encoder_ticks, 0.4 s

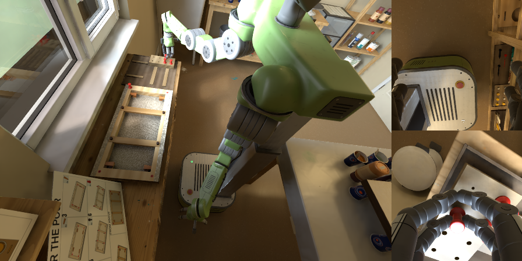R joints 55 50 16 24 145 109 -30, 430 -691 843, 0 0 -100, -50 87 0, 0, tips 19 -5 146, 18 8 146, -18 13 147, -18 -12 147. L joints 66 -25 0 97 156 84 -97, 148 348 572, 0 0 -100, 99 -11 0, 126, tips 18 74 147, 18 -74 147, -18 -74 147, -18 74 147. Torso joints 689. Base. Camera 279 508 1636, -9 -57 -82, -99 -5 14
2669,2619,2228,2321,3697,3289,1710,0,19,-5,146,18,8,146,-18,13,147,-18,-12,147,2799,1760,2045,3148,3819,3007,946,126,18,74,147,18,-74,147,-18,-74,147,-18,74,147,689,0,0,2048

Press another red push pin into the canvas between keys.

2664,2543,2376,2340,3624,3422,1613,0,19,-3,145,18,4,145,-18,7,145,-18,-6,145,2799,1760,2045,3147,3819,3007,945,126,18,74,147,18,-74,147,-18,-74,147,-18,74,147,689,0,0,2048
